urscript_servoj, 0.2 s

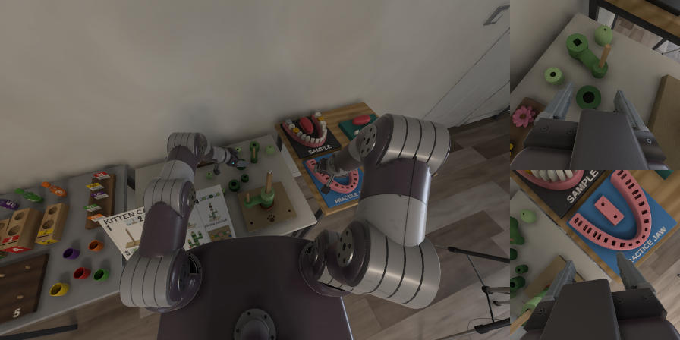R joints 22 -8 64 98 -27 0 26, 409 -327 239, 40 -16 -90, -35 -94 1, 78. L joints -5 79 4 70 -85 -33 41, 619 24 82, 38 -57 -73, -83 -55 -1, 78. Torso joints 750. Base. Head -4 57. Camera 13 -6 893, 55 -4 -84, -7 -100 0
servoj([0.3770, -0.1409, 1.1178, 1.7164, -0.4659, 0.0035, 0.4479]) # right
rq_move(43) # right
servoj([-0.0796, 1.3745, 0.0671, 1.2225, -1.4816, -0.5685, 0.7152]) # left
rq_move(44) # left
set_torso([0.750])
set_base([0.000, 0.000, 0.0000])
set_head([-0.0739, 0.9898])

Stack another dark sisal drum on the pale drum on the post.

servoj([-0.0820, 1.4366, 0.0547, 1.1559, -1.4511, -0.5354, 0.7374]) # left
set_base([0.000, 0.000, 0.0001])
